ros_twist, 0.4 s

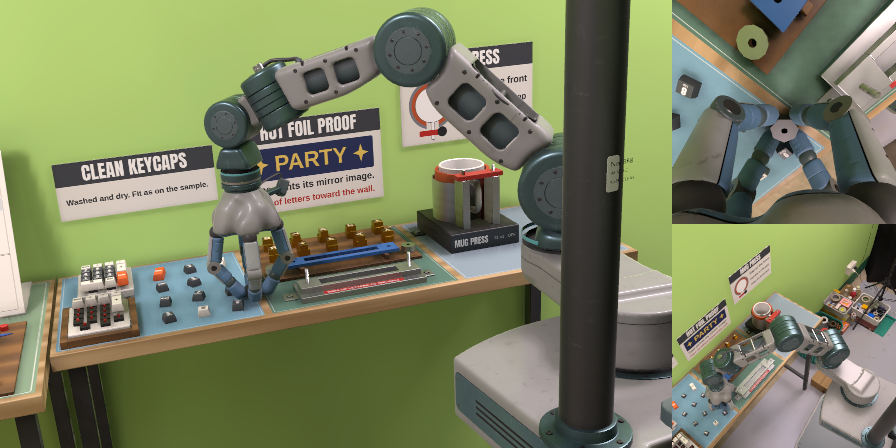R 521 327 872, 0 0 -100, -98 20 0, 23, tips 0 -21 157, 21 0 157, 0 21 157, -21 0 157. Camera -628 640 1351, 88 -35 -31, -39 -92 -7

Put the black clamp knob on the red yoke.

twist: {linear: {x: 0.000, y: 0.000, z: 0.012}, angular: {x: 0.00, y: 0.00, z: 0.00}}
gripper: {position: 0.008}
thumb: {thumb_x: 0.000, thumb_y: -0.002, thumb_z: 0.000}
index: {index_x: 0.000, index_y: 0.000, index_z: 0.000}
middle: {middle_x: 0.000, middle_y: 0.000, middle_z: 0.000}
ring: {ring_x: 0.000, ring_y: 0.000, ring_z: 0.000}
